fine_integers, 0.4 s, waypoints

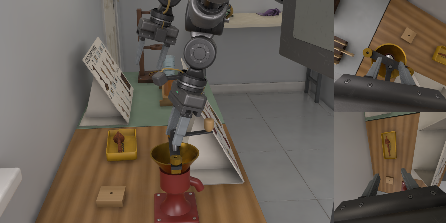R 472 -331 313, 31 -6 -95, -95 -2 -31, 58. L 475 -27 212, 32 1 -95, 2 -100 0, 46. Base. Camera 683 793 618, -21 -90 -38, -97 24 -3
47174,-33067,31302,-20854,20656,-3921,5847,47506,-2676,21196,-30991,-391,-5015,4629,0,0,0

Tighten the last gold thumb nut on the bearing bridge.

47087,-33052,31246,-20853,20654,-3919,5847,47506,-2676,26196,-31035,-537,-4878,5829,7,0,-5
